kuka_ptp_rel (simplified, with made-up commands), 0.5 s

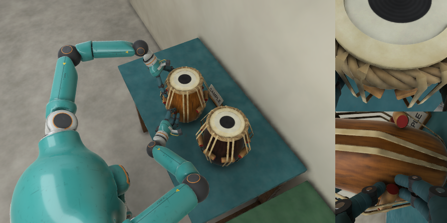R joints 98 14 -101 91 -15 -62 -81, 521 230 893, 77 62 -18, 3 -31 -95, 15, tips 0 -17 146, 12 13 146, -12 18 147. L joints 85 92 -70 93 -64 54 -123, 569 348 966, 37 -40 -84, -75 -67 0, 126, tips 0 75 145, 12 -74 147, -12 -74 146. Torso joints 441. Base. Camera 204 -412 1919, 23 53 -81, 87 -49 -7

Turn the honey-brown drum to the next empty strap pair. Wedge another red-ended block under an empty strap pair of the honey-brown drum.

R: PTP_REL {A1 -0.27, A2 0.76, A3 -0.18, A4 2.53, A5 -0.26, A6 -1.81, A7 -0.38}
R: GRIP(21.8)
R: SET_thumb({thumb_x 0.0, thumb_y -7.9, thumb_z 0.5})
R: SET_index({index_x 0.0, index_y 5.3, index_z 0.0})
R: SET_middle({middle_x 0.0, middle_y 11.2, middle_z 1.5})
L: PTP_REL {A1 0.86, A2 3.64, A3 1.87, A4 0.99, A5 2.25, A6 3.38, A7 -1.06}
